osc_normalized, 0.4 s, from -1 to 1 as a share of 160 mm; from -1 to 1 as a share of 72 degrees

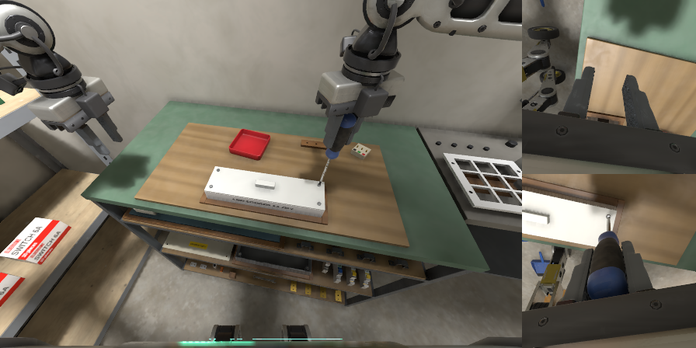R 406 -151 209, 0 0 -100, 25 -97 0, 29. L 441 338 169, 0 0 -100, 98 -19 0, 33. Base. Head 0 50. Camera 117 0 450, 64 0 -77, 0 -100 0

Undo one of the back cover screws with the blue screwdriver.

[0.001, 0.008, 0.008, -0.001, -0.002, -0.654, 1.00, 0.000, 0.000, 0.000, 0.000, 0.000, 0.000, 0.40, 0.000, 0.000, 0.000, 0.000, 0.000]
